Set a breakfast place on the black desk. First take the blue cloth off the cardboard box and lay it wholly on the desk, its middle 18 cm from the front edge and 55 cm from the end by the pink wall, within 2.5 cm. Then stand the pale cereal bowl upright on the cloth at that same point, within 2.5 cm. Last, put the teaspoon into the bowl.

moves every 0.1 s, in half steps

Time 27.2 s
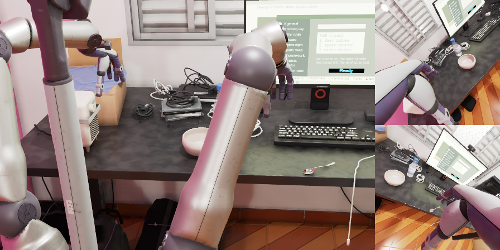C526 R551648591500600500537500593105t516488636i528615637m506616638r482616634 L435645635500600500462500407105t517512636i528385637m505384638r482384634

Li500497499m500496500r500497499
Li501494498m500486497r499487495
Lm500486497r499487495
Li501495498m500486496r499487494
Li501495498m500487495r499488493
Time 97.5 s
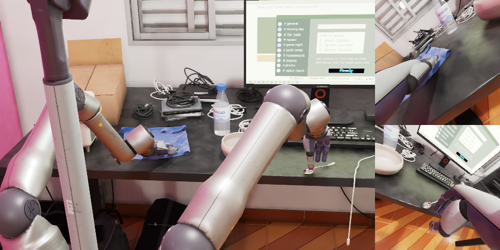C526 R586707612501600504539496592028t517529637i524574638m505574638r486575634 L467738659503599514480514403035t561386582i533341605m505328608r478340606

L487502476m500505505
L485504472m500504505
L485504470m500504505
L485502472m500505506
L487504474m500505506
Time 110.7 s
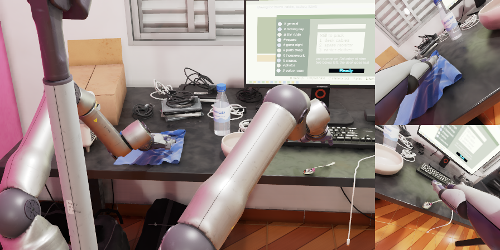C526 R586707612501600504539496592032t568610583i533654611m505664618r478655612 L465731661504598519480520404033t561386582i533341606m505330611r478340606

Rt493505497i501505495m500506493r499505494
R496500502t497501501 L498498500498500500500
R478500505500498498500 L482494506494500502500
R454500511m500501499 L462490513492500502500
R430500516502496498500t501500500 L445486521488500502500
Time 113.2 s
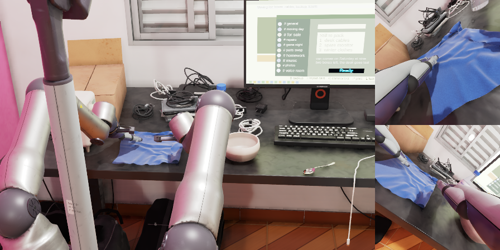C526 R487722649502598517510483598034t561614582i533659606m506670611r478660606 L434732674499600496480496402034t561386582i533341606m505328608r478340606

R441540554506492500500 Lm500506508
R451540543506494500500 Lm500507508
R465538527 Lm500507508
R478532515 L498510492m500507508
R484526508 Lm500507508
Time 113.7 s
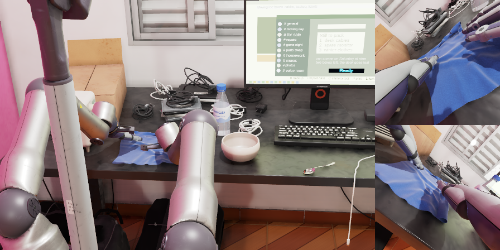C526 R475732659501598520506480598034t561614582i533659606m506670611r478660606 L434732674499600497480497402034t561386582i533341606m506329609r478340606

R492516504
Lm500508509
hold
hold
R494508504 Lm500508509
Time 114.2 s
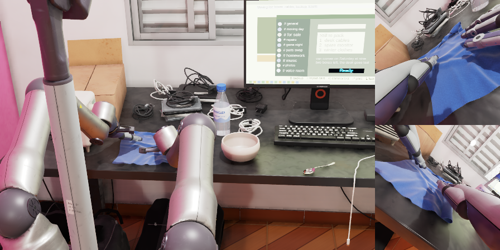C526 R474734659501598521506479598034t561614582i533659606m506670611r478660606 L434732674499600497480497402034t561386582i533341606m505329610r478340606

R488514506
R488516504500498500500
R494514504 Lm500509509
R498512502
R500506500 Lm500509509
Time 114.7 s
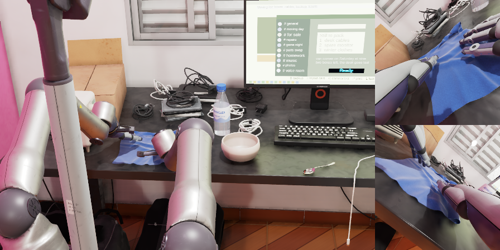C526 R472738660501598521505479598034t561614582i533659606m505670611r478660606 L434732674499600497480497402033t561386582i533341606m505330610r478340606

R502502500 Lm500508509
hold
hold
hold
R500502500
R500504500
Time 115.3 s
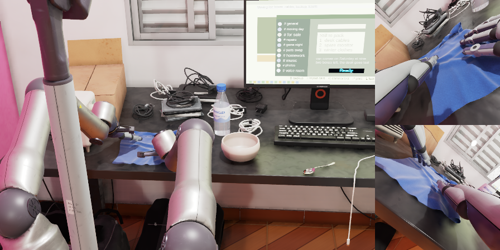C526 R472738660501598521505479598034t561614582i533659606m506670611r478660606 L434732674499600497480497402033t561386582i533341606m506330611r478340606

R500506500
hold
R502504500
R508504498
R516502494 Lm500507508
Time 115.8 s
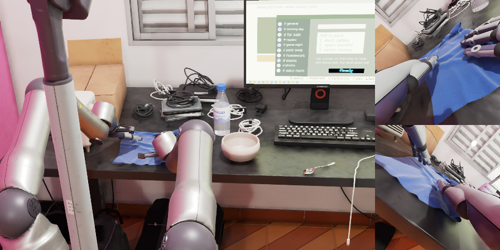C526 R473739660501598521505479598034t561614582i533659606m505671610r478660606 L434732674499600497480497402033t561386582i533341606m505330611r478340606

R524502493
R526502491
R526502491m500499502
R528504491
R528502491m500498503
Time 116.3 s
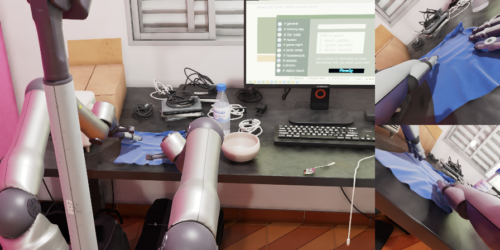C526 R480739658501598521505479598034t561614582i533659606m505671609r478660606 L434732674499600497480497402033t561386582i533341606m505330611r478340606

R528502491m500498502
R526504491m500499501 Lm500506507
R526504491m500499501
R526502491
R520502493m500497503
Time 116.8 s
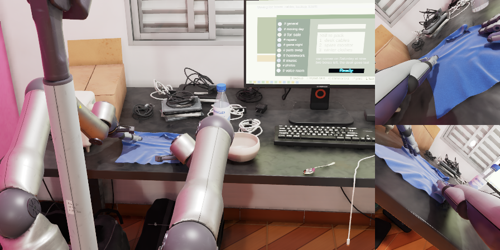C526 R487740655501598521505479598034t561614582i533659606m505672609r478660606 L434732674499600497480497402033t561386582i533341606m505330611r478340606

R518502492m500496504
R514502494
Rm500496505
hold
Rm500496505 Lm500506506
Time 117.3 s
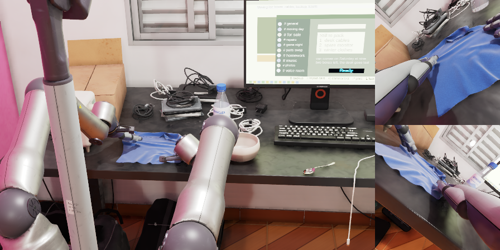C526 R490739654501598521505479598034t561614582i533659606m506671610r478660606 L434732674499600497480497402033t561386582i533341606m505330611r478340606

hold
hold
R502486500m500495505
R504472498 Lm500506507
R502464500m500499502
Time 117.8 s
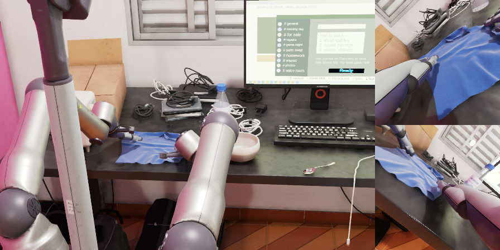C526 R490736654501598521505479598032t561614582i533659606m506666614r478660606 L434732674499600497480497402033t561386582i533341606m506330611r478340606

R496466502m500502498
R486470508500502500500m500503497
R474480511500504500500m500502497
R464490517500504498500
R462500517502504498500m500501499
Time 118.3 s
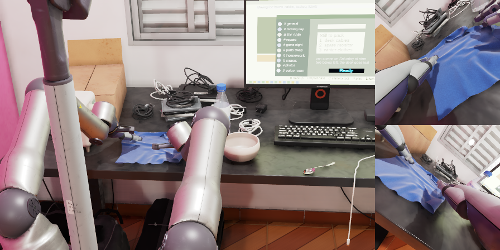C526 R484730657502598521507479598033t561614582i533659606m506669611r478660606 L434732674499600497480497402033t561386582i533341606m506330611r478340606

R466502515502504500500
R476500513502504500500
R486500508
hold
hold
hold
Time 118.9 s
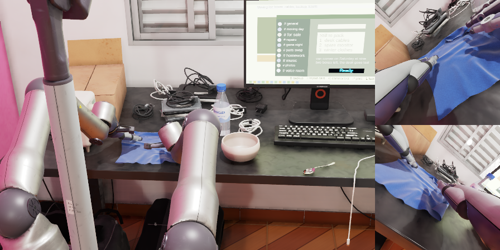C526 R480730659502598522509478597034t561614582i533659606m505670611r478660606 L434732674499600497480497402033t561386582i533341606m505330611r478340606

L498498490
L498484490
L498470488
R500500502 L498464482m500499499
R494504512502500500500 L493470454496500502500m500495495
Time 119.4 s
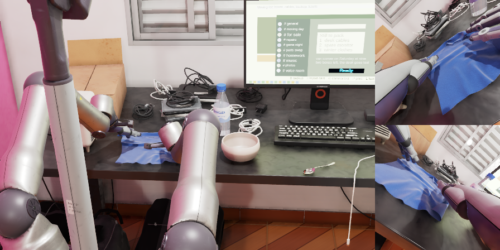C526 R480730660502597522509478597034t561614582i533659606m505670611r478660606 L433725671499600495480495402031t561386582i533341606m506334616r478340606

R487510522504500502500 L488484424494502502500m500495494
R481514532506500502500 L484492408494504502500
R479516537508502502500 L484496404494504500500m500499498
R479520531 L484500408494502500500
R487520524504500500500 L486508418494502500500
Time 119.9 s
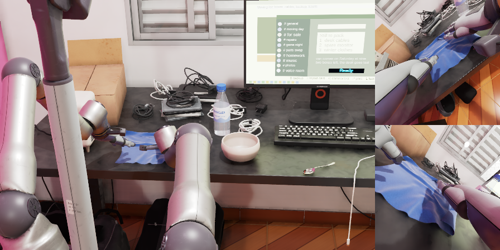C526 R475735668501597526510474596034t561614582i533659606m506670611r478660606 L429723646497600491478490403034t561386582i533341606m505330611r478340606

R494520514504500500500 L492522438
R498522506 L495532462
R500522502 L496532482
R500518500 L498524494
R500514500 L500518498
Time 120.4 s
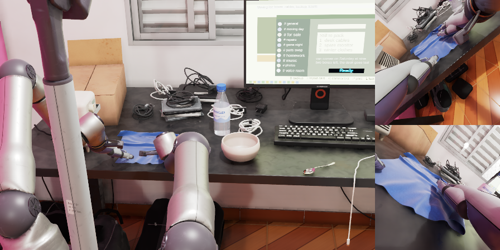C526 R474740669501596528510473596034t561614582i533659606m506670611r478660606 L428730639497599490477489403034t561386582i533341606m506329609r478340606

R500510502 L500514500
L500512500m500502502
hold
Lm500504504
Lm500505506
Lm500506507
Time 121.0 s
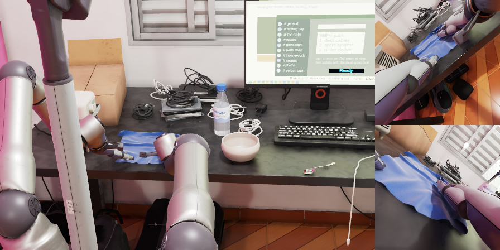C526 R474741670501596528510472596034t561614582i533659606m506670610r478661606 L428731639498600491477490403035t561386582i533341606m505327606r478340606

R500504500 Lm500506508
R500508500 Lm500507508
R500508500 Lm500507509
Lm500508509
R504506502m500498502 Lm500508509
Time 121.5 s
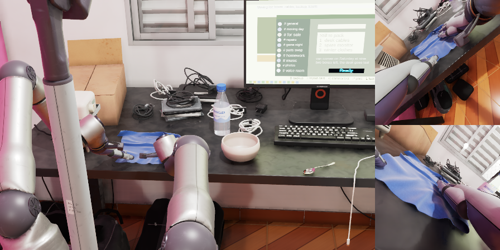C526 R474742670501596528510472595034t561614582i533659606m506672609r478661605 L428731639498600491477491403034t561386582i533341606m506328608r478340606

R510506504500500500500m500498503 Lm500508510
R516504508m500497504
R520504513500500500500r500499501 Lm500508510
R520504513502500500500m500496504 Lm500508509
R520506511
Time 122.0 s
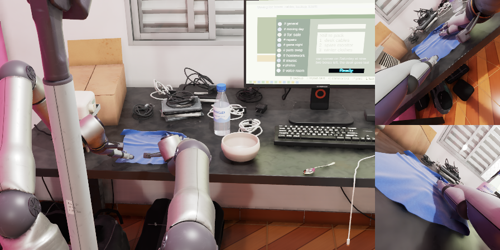C526 R478742673501595530510470595034t561614582i533659605m505671610r478660606 L428730639498600492477492403034t561386582i533341606m505329610r478340606

R520504511500502500500 Lm500508509
R518504510500502500500m500497504
R516504508m500497504 Lm500509509
R512504506500500500500
R508504502
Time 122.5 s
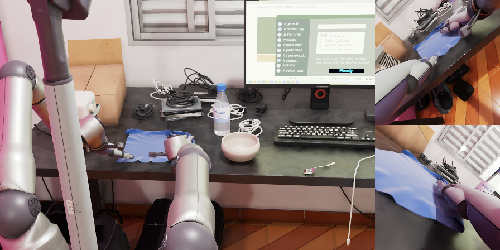C526 R482742676502595532510468594034t561614582i533659605m505670610r478660606 L428730639498600492477492403034t561386582i533341606m506330610r478340606

hold
Rm500496504
hold
hold
R500500498m500497504 Lm500509510
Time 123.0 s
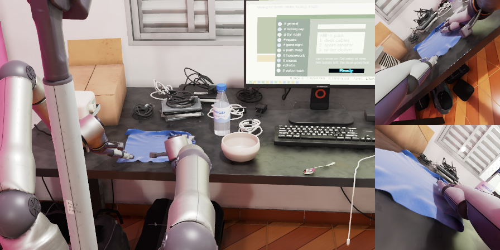C526 R482742676502595532509468594034t561614582i533659605m506670610r478660606 L428730639498600492477492403033t561386582i533341606m505330610r478340606

R500498498
Rm500497504 L496508490
L492510486
L486510482494498502500
L485508480494496502500
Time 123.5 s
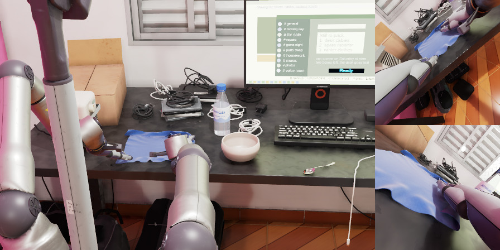C526 R482742676502595532510468594033t561614582i533659605m506669612r478660606 L427730637497600492477492403033t561386582i533341606m505330611r478340606

L485508480
Rm500498502 L483510480492496500500
L485510480
Rm500499502 L486508482494496500500
L486508484
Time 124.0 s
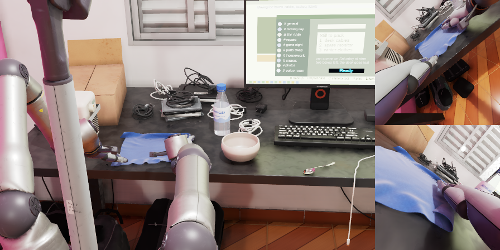C526 R482742676502595532510468594034t561614582i533659605m506670611r478660606 L424730633498600492479492403033t561386582i533341606m505330611r478340606

L488508486
R502500498m500499501 L492508490
Rm500500499
hold
hold
hold
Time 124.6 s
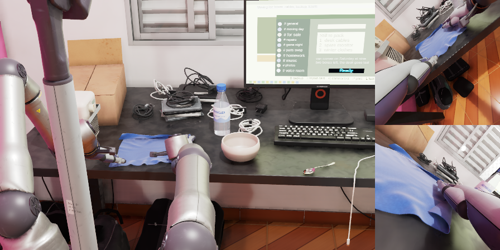C526 R482742676502595532510468594034t561614582i533659605m505671611r478660606 L423730632498600492479492403033t561386582i533341606m506330611r478340606

L496508490492496502500
Rm500499500 L494508484
L493508478492496500500
Rm500498501 L493508476492496500500
L495508476492496502500
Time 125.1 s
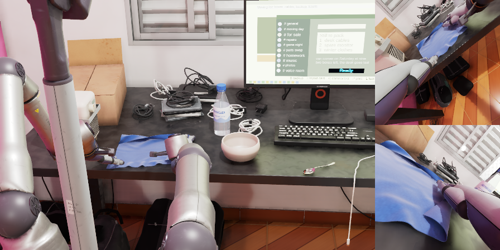C526 R482742676502595532510468594033t561614582i533659605m506670610r478660606 L421730629498600491482491402033t561386582i533341606m506330611r478340606

L495508480492496502500m500508510
Rm500498502 L494506482
L494506484492496500500
Rm500498502 L496508488m500507508
Rm500498503 Lm500506507
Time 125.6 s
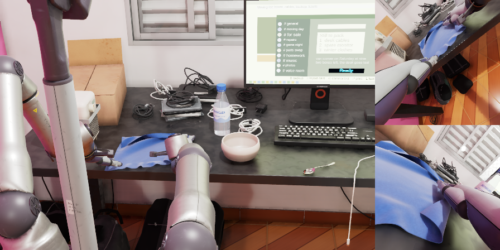C526 R482742676502595532510468594033t561614582i533659605m506668611r478660606 L421730626498600491484491402033t561386582i533341606m505330612r478340606

Lm500506506
Rm500499502
Rm500501500
Lm500508509
hold
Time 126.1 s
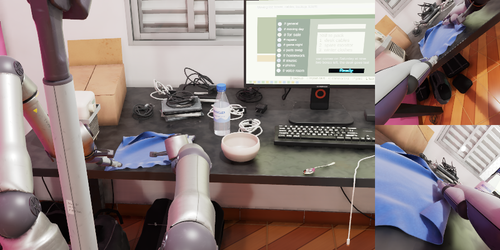C526 R482742676502595532510468594034t561614582i533659605m505670611r478660606 L421730626498600490484490402034t561386582i533341606m505329610r478340606

Lm500509509
Rm500500499 Lm500509509
hold
Rm500499501 Lm500509510
hold
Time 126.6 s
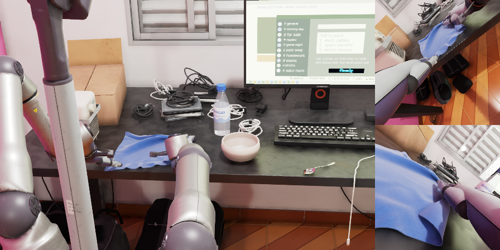C526 R482742676502595532510468594034t561614582i533659605m505671610r478660606 L421730626498600491484490402033t561386582i533341606m506330610r478340606

Ri500500499
Ri500500499
hold
Ri500499500 Lm500508509
hold
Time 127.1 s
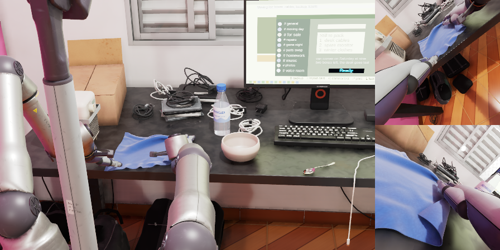C526 R482742676502595532510468594034t561614582i533659605m506670610r478660606 L421730626498600491484490402033t561386582i533341606m505330611r478340606

Ri500500501m500498502 L498508496492500500500
Ri500500501 L496506502490506502500
L494504510488510502500
L494502514486514502500m500508509
R500500498 L494502516486514504500
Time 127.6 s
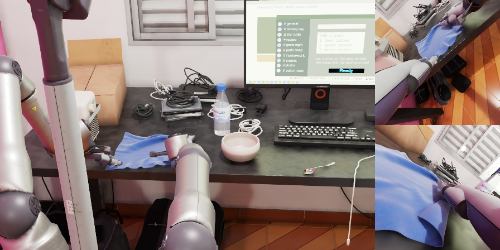C526 R482742676502595532510468594033t561614582i533659606m506670611r478660606 L419728628496599487476487404033t561386582i533341606m505331612r478340606

R500488500 L496504514486514504500
R502474500 L496506510486512502500m500507507
R500462496m500501500 L498508504m500506507
R498458486498500500500m500501499 Lm500506506
R491464452492496500500m500501499 L500512496492502502500m500505505
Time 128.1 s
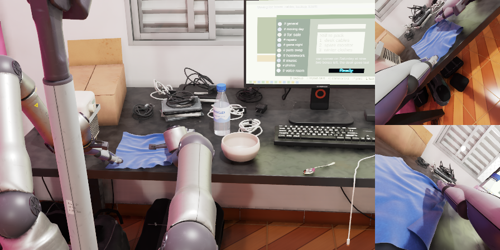C526 R482733674502595531510469595033t561614582i533659606m506670611r478660606 L419727631494599485470484406033t561386582i533341606m506332613r478340606

R486474418484494502500
R485478400482494502500m500501499 Lm500505505
R481482395480492499500m500501498 Lm500504505
R477486397480492499500
R474490407482494502500 Lm500504505
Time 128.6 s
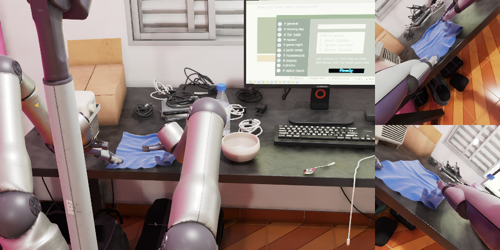C526 R477728646500599516503484599034t561614582i533659606m506671610r478660606 L419727631494599484470483406033t561386582i533341606m505330612r478340606

R474500427484496502500 Lm500505505
R475508447488496500500 Lm500505505
R479510461492498500500
R485506474494498500500
R490504486
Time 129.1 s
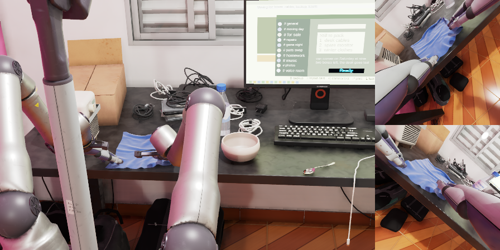C526 R471729634500600509501491600034t561614582i533659606m506671609r478660606 L419728631494599484470483406033t561386582i533341606m505330611r478340606

hold
hold
R498500500
R488504490
R479510479
R481514479 Lm500505506
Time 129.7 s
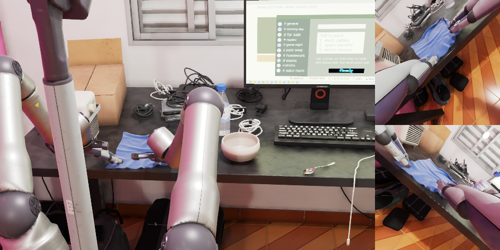C526 R469730631500600509501491600034t561614582i533659606m505671609r478660606 L419728631494599484470483406033t561386582i533341606m506330611r478340606

R486518484
R492518492
R498516496
R502514498
R500512498
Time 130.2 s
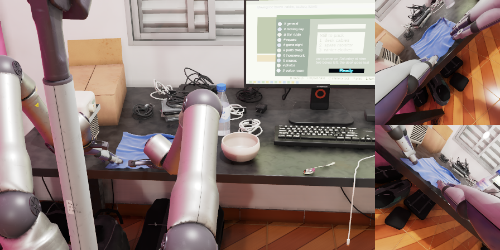C526 R467734629500600508501492600034t561614582i533659606m505671609r478660606 L419727631494599484470483406033t561386582i533341606m506330611r478340606

R500506500
hold
hold
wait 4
R500502500
R500504500
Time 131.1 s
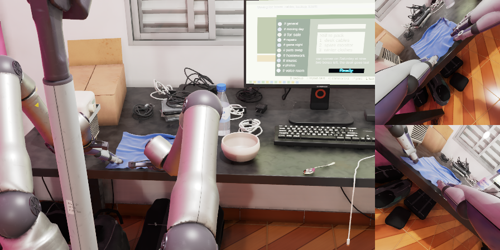C526 R467735629500600508501492600034t561614582i533659606m505671609r478660606 L419727631494599484470483406033t561386582i533341606m506330611r478340606

R500504500
R502504500
R508502498
R514502496498502500500m500499501
R522502495498504500500
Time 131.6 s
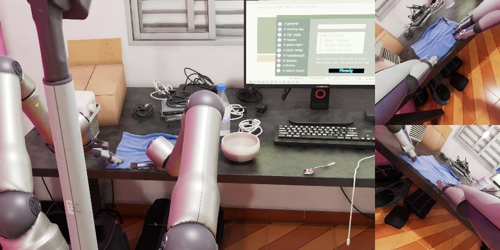C526 R469736628500600508502492600035t561614582i533659606m505672608r478660606 L419727631494599484470483406033t561386582i533341606m505330611r478340606

R526502491m500497503
R530502491500504500500m500496504
R530502491m500496504
R530502491498504502500m500496504
R530502491498504502500
